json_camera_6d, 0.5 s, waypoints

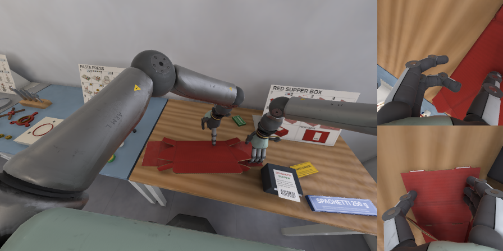R 339 140 691, 0 67 74, 0 74 -67, 98, tips 0 -58 145, 23 60 147, 0 57 146, -23 59 146. L 107 11 730, -16 41 90, 27 89 -36, 64, tips 0 103 126, 23 6 137, 0 22 97, -23 0 140. Base. Camera 627, 0 -67 -74
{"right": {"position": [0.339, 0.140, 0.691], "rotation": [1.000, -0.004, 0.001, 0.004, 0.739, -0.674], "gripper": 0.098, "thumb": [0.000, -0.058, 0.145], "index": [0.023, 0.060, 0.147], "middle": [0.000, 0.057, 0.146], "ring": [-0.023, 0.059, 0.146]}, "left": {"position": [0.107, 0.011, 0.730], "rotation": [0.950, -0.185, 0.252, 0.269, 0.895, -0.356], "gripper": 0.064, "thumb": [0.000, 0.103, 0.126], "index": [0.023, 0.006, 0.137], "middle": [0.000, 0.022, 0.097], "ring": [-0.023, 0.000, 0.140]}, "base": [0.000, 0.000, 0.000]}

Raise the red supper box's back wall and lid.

{"right": {"position": [0.340, 0.157, 0.703], "rotation": [1.000, -0.009, 0.000, 0.006, 0.728, -0.685], "gripper": 0.095, "thumb": [0.000, -0.056, 0.145], "index": [0.023, 0.060, 0.147], "middle": [0.000, 0.056, 0.147], "ring": [-0.023, 0.056, 0.147]}, "left": {"position": [0.107, 0.016, 0.735], "rotation": [0.948, -0.191, 0.256, 0.270, 0.907, -0.323], "gripper": 0.046, "thumb": [0.000, 0.085, 0.140], "index": [0.023, 0.006, 0.137], "middle": [0.000, 0.022, 0.097], "ring": [-0.023, 0.001, 0.140]}, "base": [0.000, 0.000, 0.000]}
